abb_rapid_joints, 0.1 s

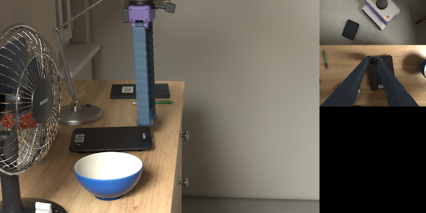R joints 57 51 77 -1 53 -5, 481 -695 65, -2 2 -100, 79 62 -1, 18. Torso joints 217. Camera 1371 399 539, -62 -72 -30, -76 65 -1
MoveAbsJ [56.8,51.2,77.0,-0.7,53.3,-4.5], vmax, fine, tool0;
g_MoveTo 18.1;
Set_torso [217.1];

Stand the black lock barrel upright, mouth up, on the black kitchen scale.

MoveAbsJ [55.3,53.3,71.9,0.7,56.1,13.0], vmax, fine, tool0;
g_MoveTo 12.2;
